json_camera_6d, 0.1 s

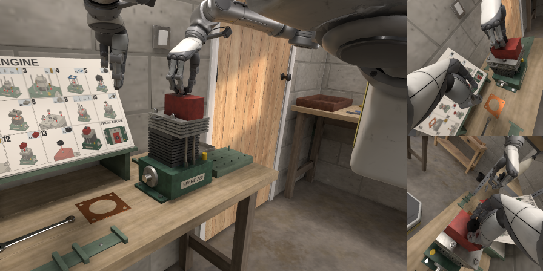R -55 -138 778, -5 95 30, -59 22 -78, 32, tips 15 27 134, 26 75 136, 6 74 136, -11 46 60. L -190 -121 598, -6 95 30, 20 30 -93, 11, tips 15 -31 134, 16 -69 135, 7 -47 80, -11 -44 72. Base. Camera 422, 6 -95 -29
{"right": {"position": [-0.055, -0.138, 0.778], "rotation": [0.807, 0.216, -0.550, -0.588, 0.215, -0.779], "gripper": 0.032, "thumb": [0.015, 0.027, 0.134], "index": [0.026, 0.075, 0.136], "middle": [0.006, 0.074, 0.136], "ring": [-0.011, 0.046, 0.060]}, "left": {"position": [-0.190, -0.121, 0.598], "rotation": [0.979, -0.003, 0.206, 0.197, 0.304, -0.932], "gripper": 0.011, "thumb": [0.015, -0.031, 0.134], "index": [0.016, -0.069, 0.135], "middle": [0.007, -0.047, 0.080], "ring": [-0.011, -0.044, 0.072]}, "base": [0.000, 0.000, 0.000]}

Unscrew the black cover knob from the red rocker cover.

{"right": {"position": [-0.055, -0.139, 0.779], "rotation": [0.467, 0.290, -0.835, -0.882, 0.090, -0.462], "gripper": 0.039, "thumb": [0.014, 0.022, 0.134], "index": [0.026, 0.080, 0.135], "middle": [0.006, 0.079, 0.135], "ring": [-0.011, 0.047, 0.060]}, "left": {"position": [-0.191, -0.121, 0.597], "rotation": [0.978, -0.002, 0.207, 0.198, 0.303, -0.932], "gripper": 0.012, "thumb": [0.016, -0.031, 0.134], "index": [0.016, -0.070, 0.136], "middle": [0.007, -0.047, 0.080], "ring": [-0.011, -0.044, 0.071]}, "base": [0.000, 0.000, 0.000]}
